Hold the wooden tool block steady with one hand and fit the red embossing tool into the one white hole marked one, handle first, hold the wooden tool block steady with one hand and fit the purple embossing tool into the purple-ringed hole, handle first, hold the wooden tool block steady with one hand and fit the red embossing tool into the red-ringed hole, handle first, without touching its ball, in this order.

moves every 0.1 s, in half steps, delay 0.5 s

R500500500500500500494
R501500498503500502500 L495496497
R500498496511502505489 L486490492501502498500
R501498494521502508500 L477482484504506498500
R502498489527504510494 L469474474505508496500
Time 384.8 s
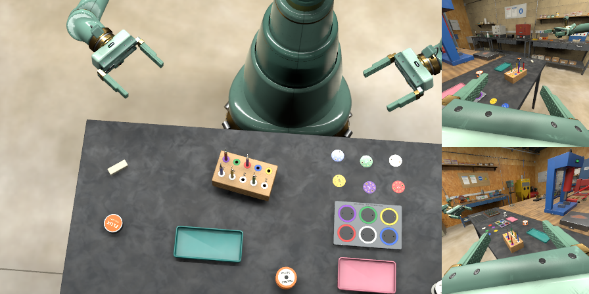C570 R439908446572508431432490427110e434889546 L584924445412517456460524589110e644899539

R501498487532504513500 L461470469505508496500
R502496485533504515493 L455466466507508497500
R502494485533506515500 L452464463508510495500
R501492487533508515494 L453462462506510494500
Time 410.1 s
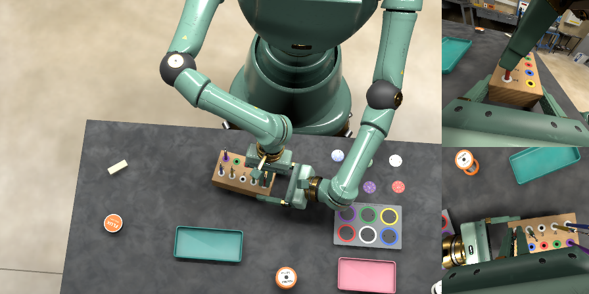C570 R514961396493594467402500522007e459913457 L513974402410534526528500596090e594950453

R463488557
R452502555500500500500e438510528
R451508545
R467518527
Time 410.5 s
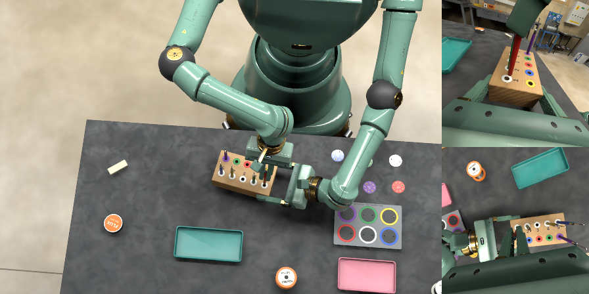C570 R514950397493594467402501522007e459907457 L513974402410534526528500596090e594949453

R486522510
R498518503
R502510501
R500504500
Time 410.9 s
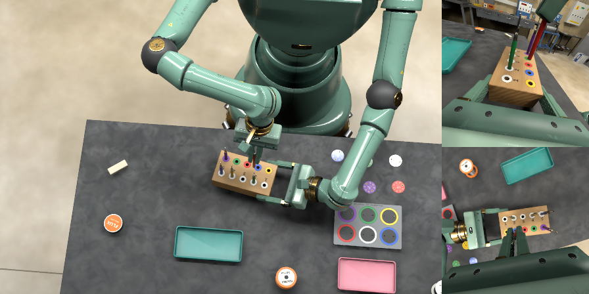C570 R505947408493594466402501522007e448905462 L513974402410534527528500596090e594949453

R500502500
hold
hold
hold
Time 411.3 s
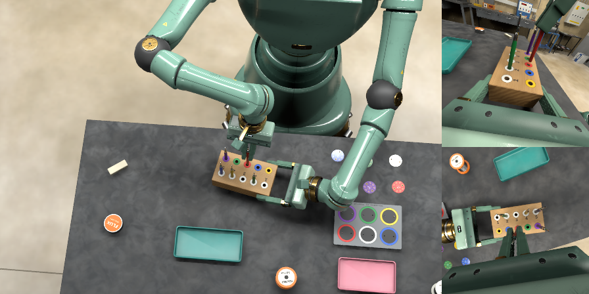C570 R503951410493594467402501522007e444907464 L513974402410534527528500596090e594949453

R499502502
R499506502
R499508502
R499508502
R499510502
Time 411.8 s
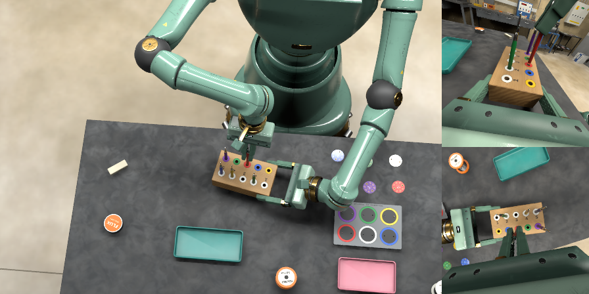C570 R503952410493594467402501522007e444908464 L513974402410534527528500596090e594949453

R502516501
R500524500
R500528500
R500528500
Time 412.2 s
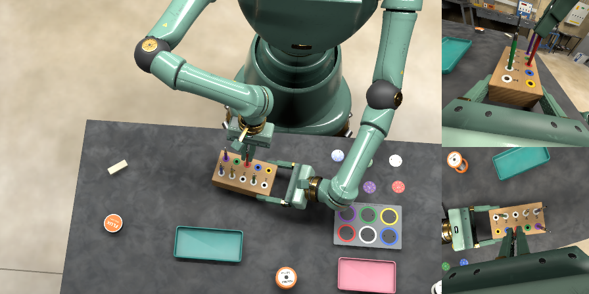C570 R502953410493594466402501522007e443909464 L513974402410534527528500596090e594949453

R499528502
R499522502
R500514500
R502508501
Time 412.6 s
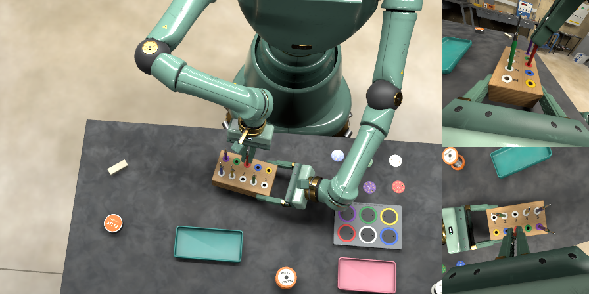C570 R502958410493594467402500522007e443911464 L513974402410534527528500596090e594949453

hold
hold
R499502502501500498519
hold
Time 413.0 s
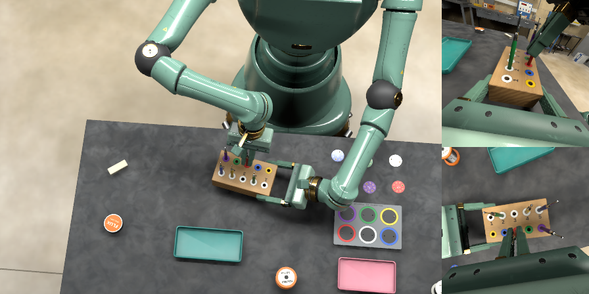C570 R502963410493594466402501522007e443914464 L513974402410534527528500596090e594949453

hold
hold
R502488501 L500500500500500500520
R502470501
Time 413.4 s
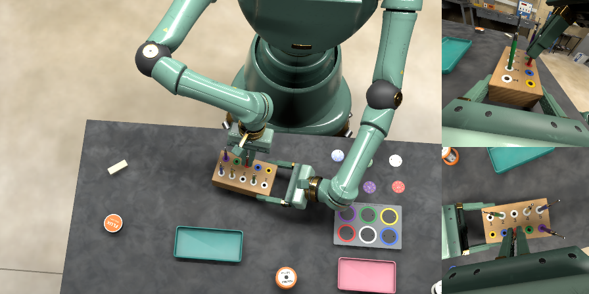C570 R502964410493594466402500522012e443915464 L513974402410534526528500596090e594949453

R500446500 L504496498500498500500
R500426500 L509486496498496499500
R498412503 L519480495499492497500
R492408509 L529472495499488497500
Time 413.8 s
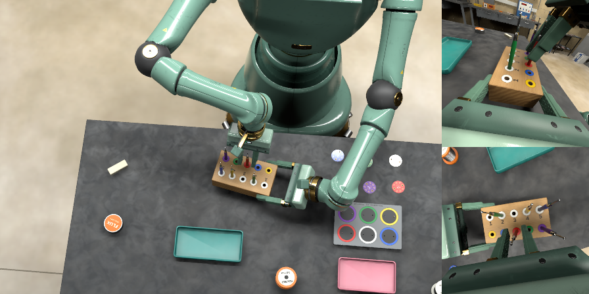C570 R502964411493594467402501522026e443915464 L513974402410534526528500596090e594949453

R475422522 L535466493498486496500
R450446540 L537464493499486494500
R434466551 L536462492500486496500
R426474555 L533464492500486496500
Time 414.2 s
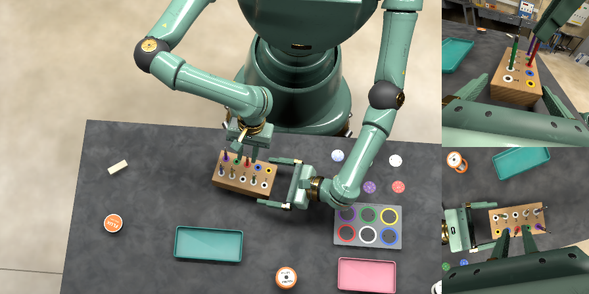C570 R502951410494594467402501522026e443909464 L514973401409534524526500597110e595950453

R437482548 L529472495499488497500
R454486537 L524478496499492497500
R472492523 L514486497498496499500
R488496509
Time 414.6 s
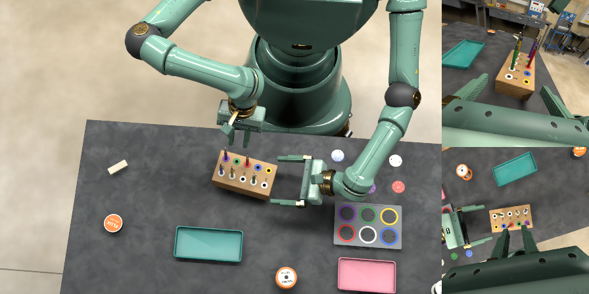C570 R495936416494594466402501522026e439900469 L522966399409538514516500599110e607953454

R496500502 L500498500500500500500
hold
hold
hold
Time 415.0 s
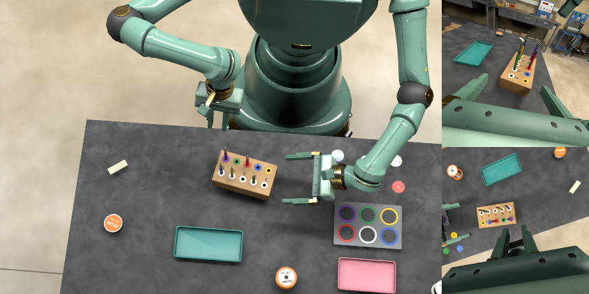C570 R483933425494594466402501522026e427898480 L528960398409540507508500600110e615953454

hold
L502500501
hold
hold
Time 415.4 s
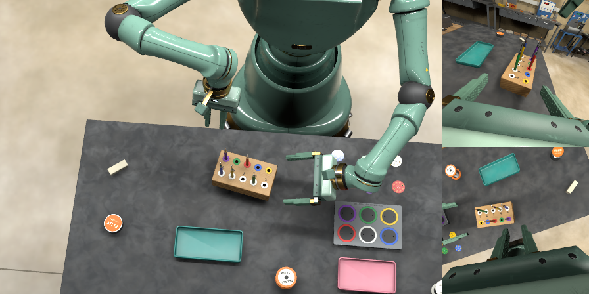C570 R482933426493594467402501522026e426898481 L528960398409540507508500600110e616952454

hold
hold
hold
hold
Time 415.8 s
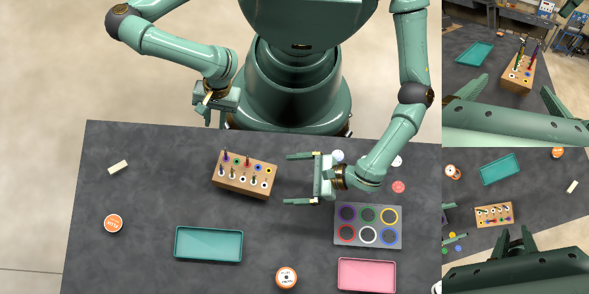C570 R482933426493594467402501522026e426898481 L528960398409540507508500600110e616952454

hold
hold
hold
hold
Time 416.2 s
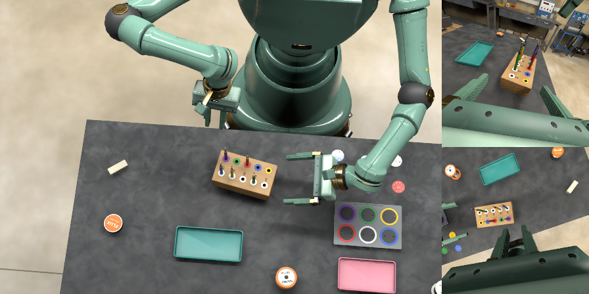C570 R482933426493594467402501522026e426898481 L528960398409540507508500600110e616953454

done
